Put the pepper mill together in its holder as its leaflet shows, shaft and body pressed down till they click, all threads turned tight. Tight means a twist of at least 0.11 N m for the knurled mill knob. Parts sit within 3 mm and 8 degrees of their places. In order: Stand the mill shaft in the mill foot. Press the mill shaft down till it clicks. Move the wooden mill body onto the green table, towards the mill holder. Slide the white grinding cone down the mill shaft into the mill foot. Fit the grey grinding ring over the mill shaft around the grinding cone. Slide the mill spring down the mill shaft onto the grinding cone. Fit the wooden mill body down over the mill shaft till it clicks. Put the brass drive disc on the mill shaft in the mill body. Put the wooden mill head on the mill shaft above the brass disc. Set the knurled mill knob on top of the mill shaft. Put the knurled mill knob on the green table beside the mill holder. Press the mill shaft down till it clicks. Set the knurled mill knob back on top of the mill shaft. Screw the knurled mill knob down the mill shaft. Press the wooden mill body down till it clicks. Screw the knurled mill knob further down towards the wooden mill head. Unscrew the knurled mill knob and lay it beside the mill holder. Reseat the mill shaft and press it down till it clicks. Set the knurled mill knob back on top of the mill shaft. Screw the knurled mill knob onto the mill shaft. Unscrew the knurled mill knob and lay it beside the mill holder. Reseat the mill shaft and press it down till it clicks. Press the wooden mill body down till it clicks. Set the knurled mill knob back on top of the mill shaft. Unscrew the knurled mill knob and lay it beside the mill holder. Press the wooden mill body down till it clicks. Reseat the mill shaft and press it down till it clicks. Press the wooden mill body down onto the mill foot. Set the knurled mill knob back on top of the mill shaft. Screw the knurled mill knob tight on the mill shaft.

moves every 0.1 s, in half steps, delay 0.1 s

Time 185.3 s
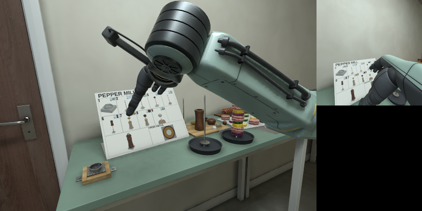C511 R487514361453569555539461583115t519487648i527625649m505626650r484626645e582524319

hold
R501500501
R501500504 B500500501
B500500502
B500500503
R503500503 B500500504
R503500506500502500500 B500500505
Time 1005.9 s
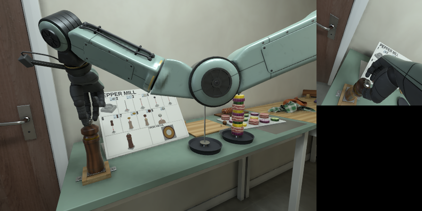C511 R441531371499600500497500600034t519530648i531583650m508583649r487548579e527506336

R499498498500538497500
R500498500500524500500
hold
hold
hold
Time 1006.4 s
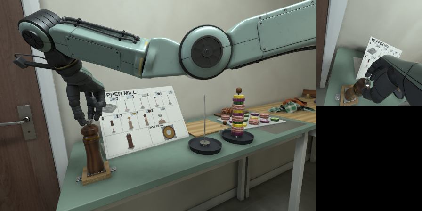C511 R440530371500600500520500598034t519530648i531583650m508583649r487548579e522491335

hold
Rt500502500i500497500m500498500
Rt500504500i500495500m500496500
hold
Rt500504500i500495500m500496500
Rt500503500i500495500m500496500
Rt500503500i500495500m500496500
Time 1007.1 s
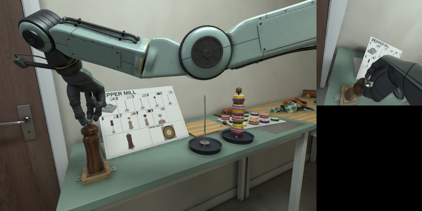C511 R440530371500600500520500598026t520534648i531578650m508579649r487548579e522491335

Rt500503500i500495500m500496500
Rt500504500i500495500m500496500
Rt500499500i499500500m500496500
Rt500501500i499498499m500501500
Rt501513497i498493498m500496498r500501499
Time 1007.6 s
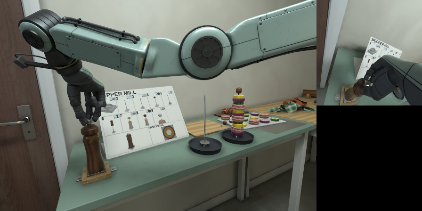C511 R440530371500600500520500598019t520535649i531573650m508573650r487548579e522491335

Rt502526492i498487496m499491496r500500497
Rt503531488i498484494m499487494r500500496
Ri497484494m499487494
Ri497482494m500486494r500500497
Rr500500497
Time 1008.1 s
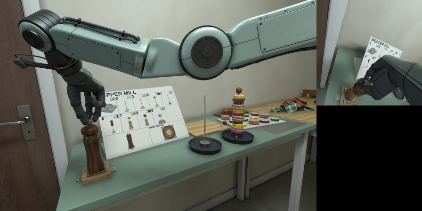C511 R440530371500600500520500598014t519539648i531572650m507573649r487548575e522491335

Rr500500497
Rr500501497
Rt504529489r500501497
R500504500
R500510500r500501497
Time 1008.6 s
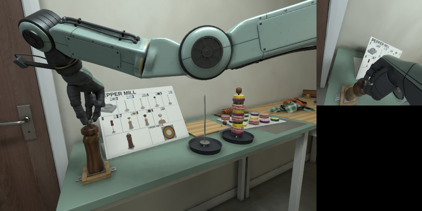C511 R440530371500600500520500598014t519539648i532571650m508573649r487549571e522491335

R502514499t504531488i496483493m499485493
R502520499t504533487i496482493m499484493r500501498
R500522500499492498500r499502499
R500522500499476498500
R500522500500464497500t504533486m499485493
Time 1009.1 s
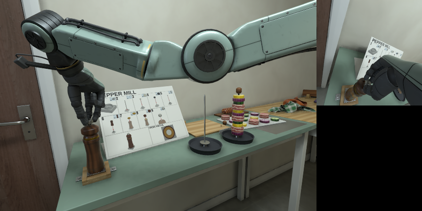C511 R440531371499600500515500599014t519539648i532571650m508572649r486551568e523493335

R500522500500456497500
R500522500499446498500
R500520500499440498500
R500520500499436498500
R501522502497428497500
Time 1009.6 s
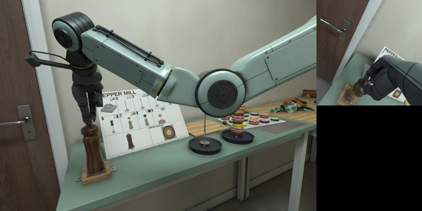C511 R440531371499600501467499594014t519539648i532571650m508572649r486552568e530512336

R500522503499420496500
R500520503499416498500
R500520500499416498500
R501520502499416498500
R500522503497414497500
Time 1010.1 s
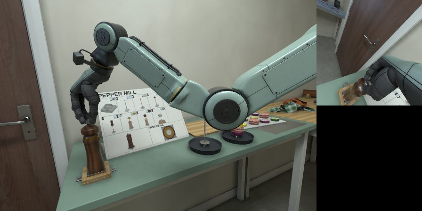C511 R441531372499600501411499545014t519539648i532571650m508572649r486552568e538523345

R500520503497414497500
R500520503497416500500
R500520503497420500500
R500520503497424497500
R497520503497428497500
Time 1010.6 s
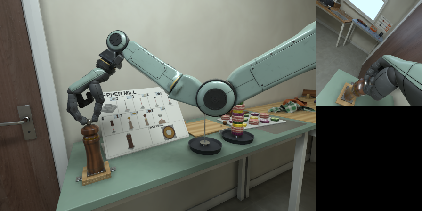C511 R441531372499600501408500462014t519539648i532571650m508572649r486552568e537514361

R498520501499434498500
R500520503499442498500
R498520501499450498500
R498520501500464497500
R501520502500482497500
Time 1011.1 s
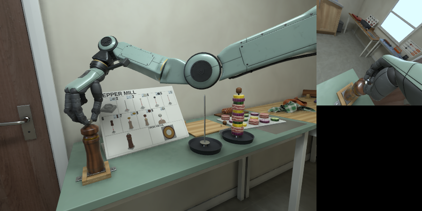C511 R440531372499600500438500422014t519539648i532571650m508572649r486552568e531496367

hold
hold
hold
R498516501
R498510501
R498506501
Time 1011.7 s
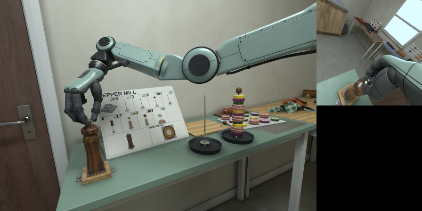C511 R440531372499600500440499420014t519539648i532571650m508572649r486552568e531495367

R498504501
hold
R501504502
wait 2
Rt503526491i497486495m499488495
Rt501509498i499495499m500496499
Rt500499500i500501500m500501500
hold
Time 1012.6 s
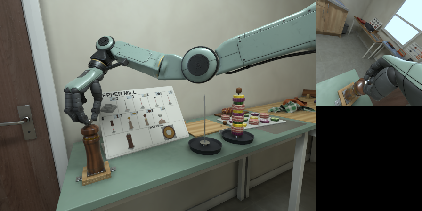C511 R440530372500600500440500420016t519538648i532572651m508573649r486552568e531495367

Ri500501500m500501500
Rt500500499i500501500m500501500
Rt500498500i500503500m500503500
Rt500494500i500508499m500508500r500499503
Rt500491500i499512499m500511500r501497507
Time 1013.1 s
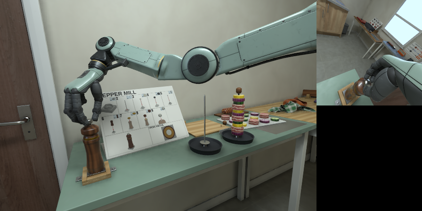C511 R440531372500600500440500420023t519534648i532576650m508577649r486552568e531495367

Rt500494501i499508500m500507501r501497508
Rt500498500i499503500m500501500r501498508
Rm500498500
Rt500501500r500500503
Ri500499500r500500502
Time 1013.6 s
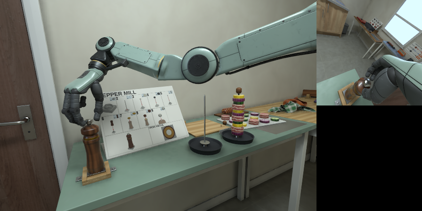C511 R440531372500600500440500420035t519529648i531584650m508583649r487548578e531495367

R500500500500504500500
R500498500500518500500
R500500500500534500500
R502502499500546500500
R502500499500556500500
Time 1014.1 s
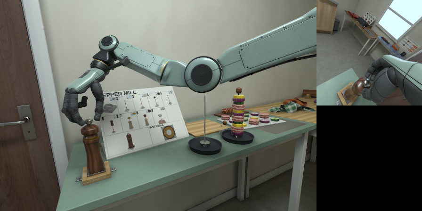C511 R440531372500600500423500437035t519529649i531583650m508582649r487548580e534506365

R502500499500562500500
R500500497500566500500
R499500498502572499500
R500500500502578499500
R502502499502580499500
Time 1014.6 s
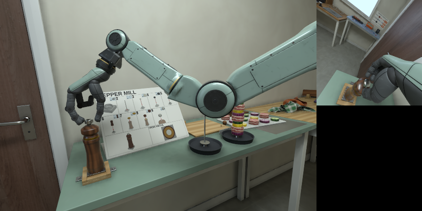C511 R440530372500600500400500491034t519529649i531583650m508582649r487548580e538518358

R500500497502582499500
R500500497502584499500
R500500497502586499500
R499500498503586497500
R499498498503582497500
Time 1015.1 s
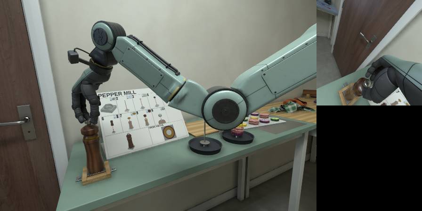C511 R441531372499600499431501573034t519529649i531583650m508582649r487548580e536521342

R499498496503580497500
R500500497503572497500
R499500498502564499500
R499498498502560499500
R500498500500552497500
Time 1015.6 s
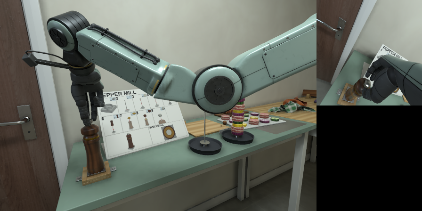C511 R440530372499600500492500600034t519529649i531583650m508582649r487548580e527505336

R500498500500544497500
R500498500502538499500
R500498497500524500500
hold
hold
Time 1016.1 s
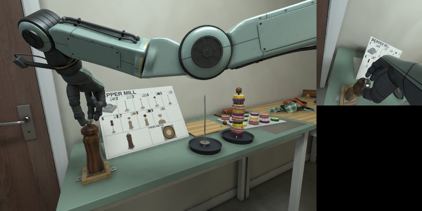C511 R440530371500600500521500598034t519529649i531583650m508582649r487548580e522491335

hold
Rt500503500i500497500m500498500
Rt500504500i500495500m500496500
Rt500504500i500495500
Rt500504500i500495500m500496500
Rt500504500i500495500m500496500
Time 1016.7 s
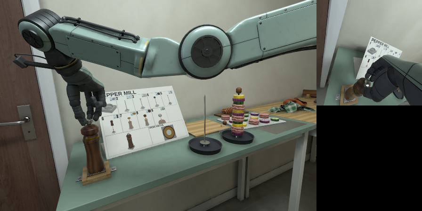C511 R440530371500600500520500598025t519534649i531577650m508578649r487548580e522491335

Rt500504500i500495500m500496500
Rt500504500i500495500m500496500
Rt500499500i500499500m500496500
Rm500496500
Rt500506499i499496499m500499500
Rt502520494i498489497m500494497r500500497
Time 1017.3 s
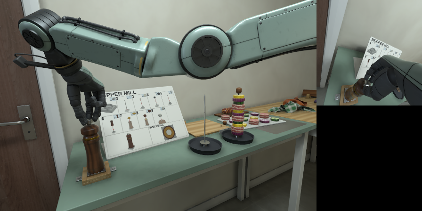C511 R440530371500600500520500598020t519535649i531574650m508573650r487548580e522491335

Rt503528491i498486495m499491495r500500496
Rt503525491m499490495
Rt503524492i498486495m499490495r500500496
Rm500490496
R501500502r500500497
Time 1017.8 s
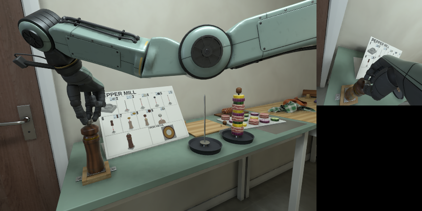C511 R440530371500600500520500598015t519539648i532572650m507572649r487548575e522491335

Rr500500497
hold
R500504500r500501497
R500510500
R500514500t504525491i496486495m499489495r500501498
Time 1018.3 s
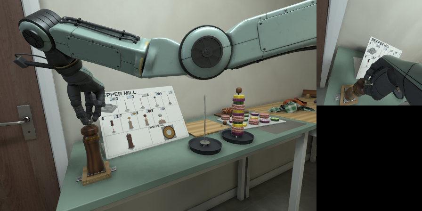C511 R441530371500600500520500598015t519539648i532572650m508572649r487549571e522491335

R500520500t504529489i496484494m499488494r499501498
R500522500500492500500t505532487i496482493m499486493
R500522500500476497500t505533487r500502499
R500520500500464497500m500486494
R500520500499456498500
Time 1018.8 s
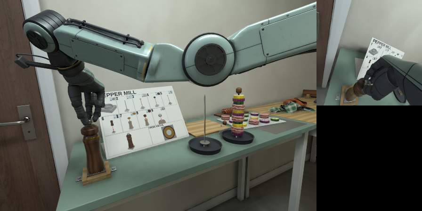C511 R441531371499600500508500600014t519539648i531572650m507572648r486551568e525500335

R500520500499446498500
R501520502500440497500
R500522500500436497500
R498522501499428498500
R500520503499420498500
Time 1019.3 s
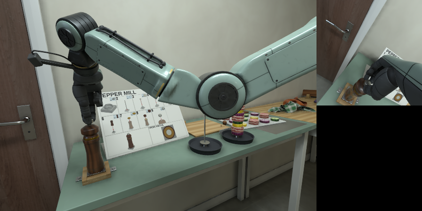C511 R441531371500600501455499589014t519539648i531572650m508572649r487552568e534517339

R500520503499416498500
R500522503499416498500
R500522503499416498500
R498522501499414498500
R498522501499416498500
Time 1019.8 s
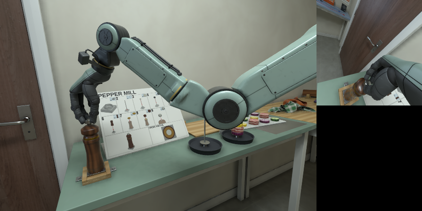C511 R441531372500600501405499530014t519539648i531572650m508572649r487552568e539522351

R500520503496418498500
R500520503496418498500
R500520503499424498500
R498520501499430498500
R498520501497434497500
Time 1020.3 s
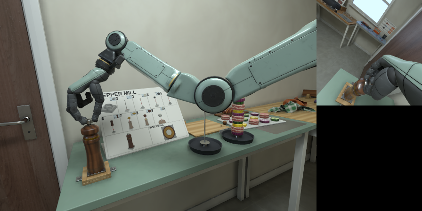C511 R440531372499600501408500462014t519539648i531572650m508572649r487552568e537514361

R498520501497440497500
R498520501497448500500
R500520500499464498500
R501520502499484498500
hold
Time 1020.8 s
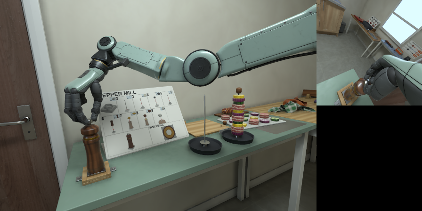C511 R440531372499600500439500421014t519539648i531572650m508572649r487552568e531496367

hold
hold
R498516501
R498510501
R500506500
R500504500502498499500
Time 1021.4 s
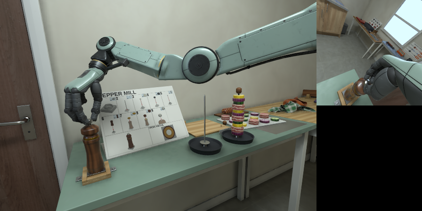C511 R440530372500600500439499421014t519539648i531572650m508572649r487552568e531495367

hold
R500504500
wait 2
Rt502518495i498491497m500492497
Rt499500500i500499500m500499500
Rt500499500i500501500m500501500
hold
Rt500500499i500501500m500501500
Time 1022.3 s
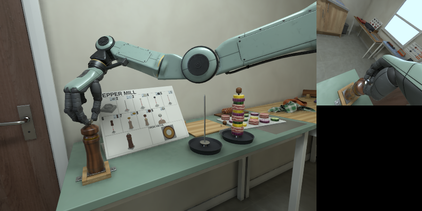C511 R440530372500600500440500420018t519536649i532573650m508573649r487552568e531495367

Ri500501500m500501500
Rt500496500i500505500m500505500r500500501
Rt501492500i500511499m500511500r500498505
Ri499510499r500497508
Rt501496501i499505500m500504501r500497508
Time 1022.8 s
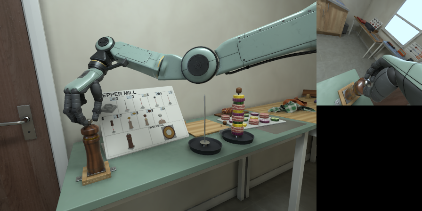C511 R440531372500600500440500420027t519533648i532578650m508579649r487551569e531495367

R500498500t500500501r500499506
Rr500500504
Rt500501500i500499500
hold
R500500500500510500500r500500501
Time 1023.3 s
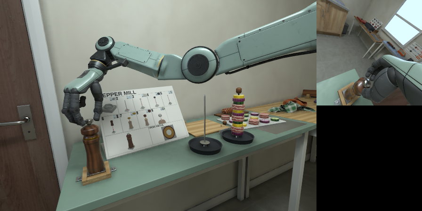C511 R440531372500600500440500420035t520529649i531583650m508583650r487549579e531495367

R500500500500528500500
R502500499500540500500
R502500499500550500500
R500500500500560500500
R500500500500564500500
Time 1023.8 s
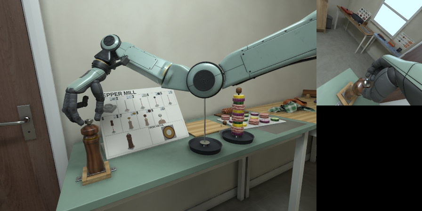C511 R440531372500600500416500446034t520530649i531583650m508583650r487549580e536511363

R502500499500568500500
R502500499502576499500
R500502497502580499500
R500500497502582499500
R500500497502582499500
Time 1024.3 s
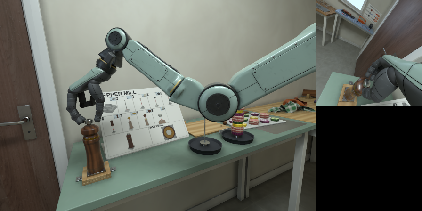C511 R441530372500600499400500507034t520530649i531583650m508583650r487549580e539521354

R499500498502586499500
R499500498503588497500
R500498497503584497500
R500498497503580497500
R499500498503576497500
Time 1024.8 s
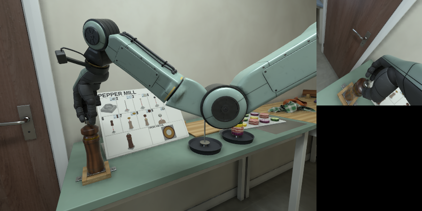C511 R441530372499600499443501582034t520530649i531583650m508583650r487549580e533517339

R499498498502568499500
R499498498502562499500
R500498500503556497500
R500498500502548499500
R499500498500542500500
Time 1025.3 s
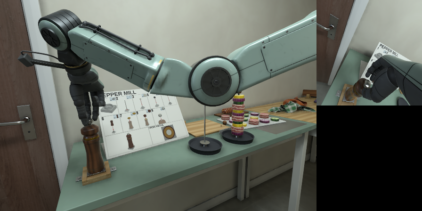C511 R441530372500600500502500600034t520530649i531583650m508583650r487549580e525500335

R499500498500532500500
R502498499
hold
R500500500499500498500
hold
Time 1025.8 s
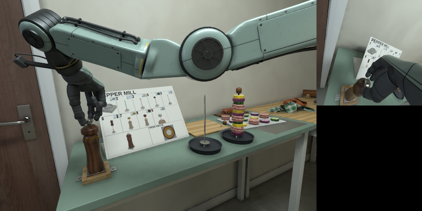C511 R441530371500600500520500598034t520530649i531583650m508583650r487549580e522491335

hold
hold
Rt500504500i500497500m500496500
Rt500506500i500495500m500495500
Rm500495500
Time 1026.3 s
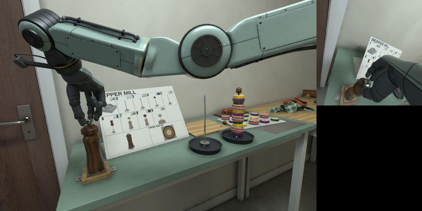C511 R440530371500600500520500598031t520531649i531581650m508581650r487549580e522491335

Rt500505500i500495500m500494500
Rt500504500i500495500m500495500
Rt500505500i500495500m500494500
Rt499500500i500495500m500499500
Rt500505498i500498499m500497498
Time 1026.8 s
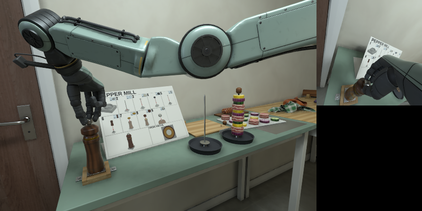C511 R440530371500600500520500598019t520536649i531574650m508574651r487549580e522491335

Rt501519494i499493497m500491496r500500497
Rt503531488i498488495m499486493r500500496
Rt503526491i498489496m499488495
Rt503524492r500500497
Rm500488495r500500497
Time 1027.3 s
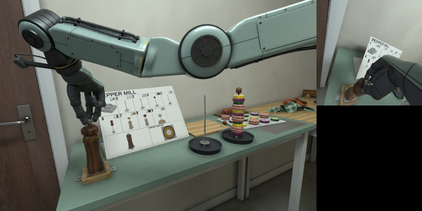C511 R440530371500600500520500598015t520540648i531573649m507573650r487549576e522491335

Rr500500497
Rr500500497
R501502502r500501497
R501508502
R500514500r500501497
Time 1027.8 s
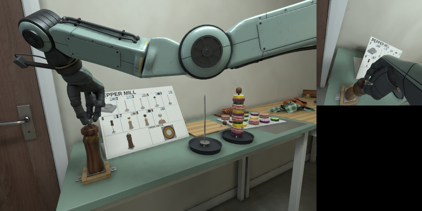C511 R440530371500600500520500598015t520539648i531573649m508573650r487549571e522491335

R500518500t503527490i497487496m499486494r500501497
R500520500500492500500t503530488i497486495m499485493
R500520500500476500500t504533486i497484494m499483492r499501498
R500520500500464497500m500484493r499501499
R501520502500456497500
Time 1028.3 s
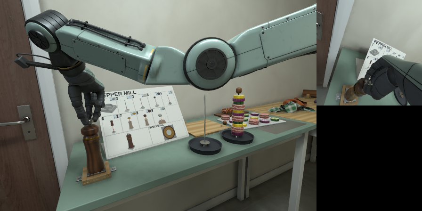C511 R440531371499600500504500600014t520540648i531573649m507573649r486551567e525500335

R501520502499446498500t503532487r500501500
R500520500499440498500
R500520500499436498500
R500520500500428497500
R500520503500420497500
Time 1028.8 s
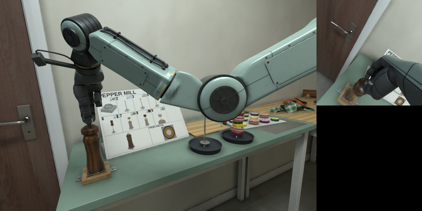C511 R441531371499600500455499589014t520540648i531573649m507573649r486552567e532515338

R500520503499416498500
R500520503499416498500
R500520503499416498500
R498520501497416497500
R498520501497416497500
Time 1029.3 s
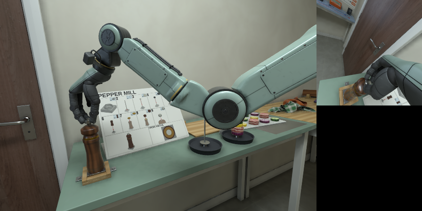C511 R441531372500600501402500522014t520540648i531573649m507573649r486552567e539522351

R500520503497416500500
R500520503497418500500
R500520503497424497500
R498520501497430497500
R498520501497434500500
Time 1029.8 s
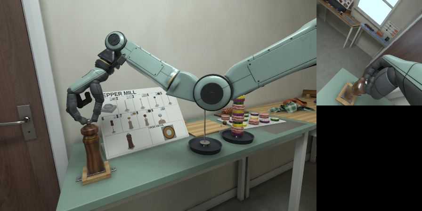C511 R440531372500600501410500456014t520540648i531573649m507573649r486552567e537514361

R498520501499440498500
R500520500497448497500
R500518500499464498500
R500518500499484498500
hold
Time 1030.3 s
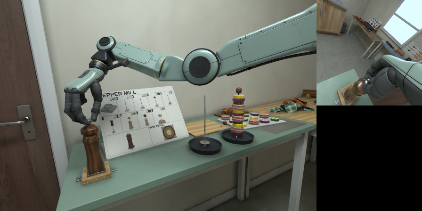C511 R440531372499600500439499421014t520540648i531573649m507573649r486552567e531497367

hold
R498514501
R498510501
R498506501
R500502500
